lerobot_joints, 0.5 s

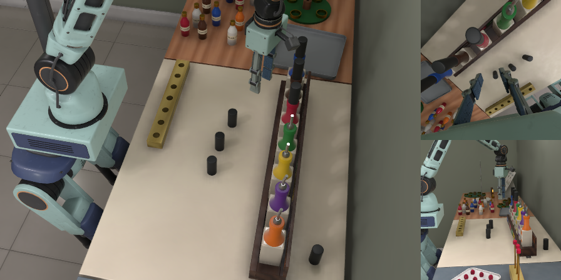R joints 7 23 34 101 -14 60 54, 475 159 1007, 0 0 -100, -38 -93 0, 48. Torso joints 339. Base. Camera 541 -785 1903, -13 62 -77, 98 21 0
{"j1.pos": 7.1, "j2.pos": 23.2, "j3.pos": 33.6, "j4.pos": 101.3, "j5.pos": -14.4, "j6.pos": 59.9, "j7.pos": 53.9, "grip.pos": 35, "t1.pos": 339.1, "forward.pos": 0.0, "left.pos": 0.0, "turn_left.pos": 0.0}

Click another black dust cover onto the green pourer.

{"j1.pos": 1.4, "j2.pos": 25.6, "j3.pos": 31.4, "j4.pos": 116.5, "j5.pos": -18.8, "j6.pos": 42.9, "j7.pos": 63.7, "grip.pos": 35, "t1.pos": 339.7, "forward.pos": 0.0, "left.pos": 0.0, "turn_left.pos": 0.0}
